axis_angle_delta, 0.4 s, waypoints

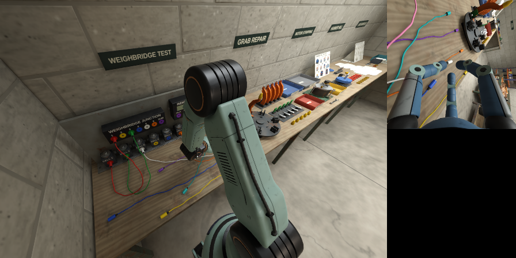R 395 -214 980, 20 -83 -52, -79 -45 41, 22, tips 0 -19 146, 16 9 146, -16 9 146. Base. Camera 40 167 1567, 62 -38 -69, -52 -85 0

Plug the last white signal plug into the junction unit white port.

position: -2.3 -7.1 -8.1; rotation: 0.23 0.04 -0.97 17.8; gripper: 2.2; thumb: 0.0 -0.1 0.0; index: -0.1 0.0 0.0; middle: 0.0 0.0 0.0
base: 0.0 0.0 0.0
